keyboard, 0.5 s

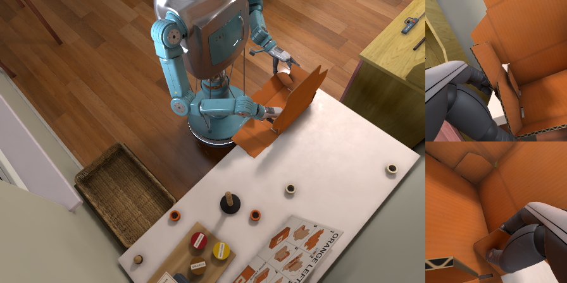R 166 1194 644, 26 96 -11, 96 -24 10, 0, tips 13 42 122, 22 53 126, 4 53 125. L 222 1164 885, 21 83 -51, -79 45 41, 91, tips 14 6 124, 21 -100 126, 4 -99 125. Base. Camera 2021, -10 90 43, 99 11 0

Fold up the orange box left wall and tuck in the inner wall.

L> d6 r29 s43 i3 q8 l2 x1 thumb 1 -1 0
